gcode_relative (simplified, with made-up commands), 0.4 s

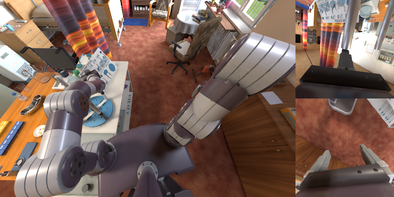R 202 -420 394, -1 0 -100, 85 53 -1, 94. L 602 248 427, 88 41 -23, -43 90 -1, 0. Base. Camera 3 -20 924, 48 -14 -87, -27 -96 0

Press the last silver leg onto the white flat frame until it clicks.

T1 G91 G1 X-2.5 Y-0.8 Z0.2 A0.1 B-0.1 C0.0 S94.0
T2 G91 G1 X-2.3 Y-1.3 Z-18.2
